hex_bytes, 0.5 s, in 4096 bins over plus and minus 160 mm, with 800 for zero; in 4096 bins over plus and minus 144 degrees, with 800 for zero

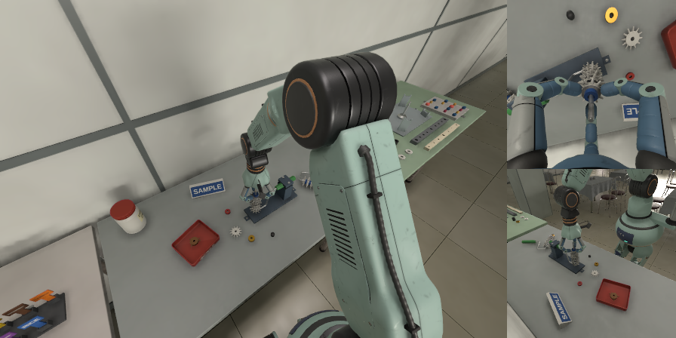R 8 629 460, 0 100 -1, -95 0 30, 31, tips 0 -24 132, 20 12 132, -20 11 132. Base. Camera 755, 0 73 69, 100 0 0

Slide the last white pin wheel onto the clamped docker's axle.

8017FF737800800800C6180080E80C80080080080880680D800800800
